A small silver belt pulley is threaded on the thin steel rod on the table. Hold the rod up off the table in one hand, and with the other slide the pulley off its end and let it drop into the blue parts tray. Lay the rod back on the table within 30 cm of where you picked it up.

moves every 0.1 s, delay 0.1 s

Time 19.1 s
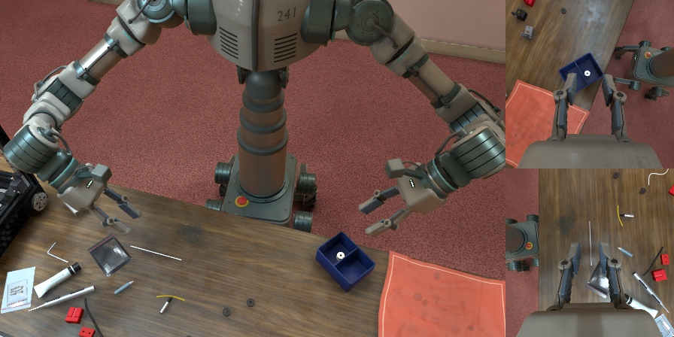C550 R437668359561577483473500404029e380656440 L555660356438578495492500600040e625657418

hold
hold
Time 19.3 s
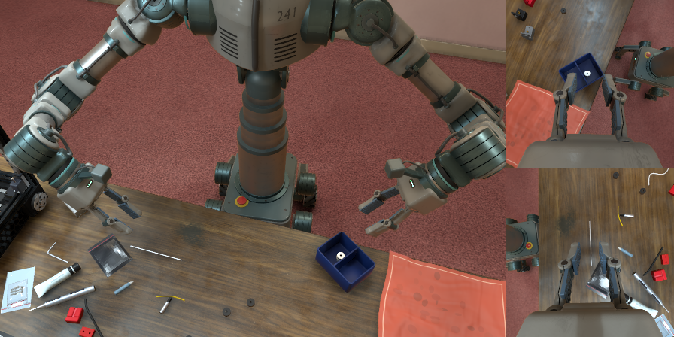C550 R437668359561577483473500404029e380656440 L555660356438578495492500600040e625657418

hold
hold
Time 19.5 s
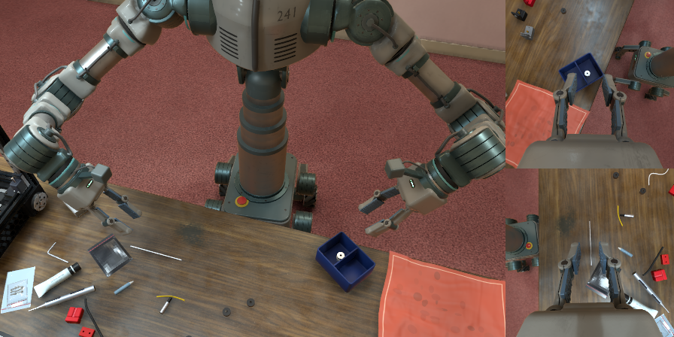C550 R437668359561577483473500404029e380656440 L555660356438578495492500600040e625657418

done
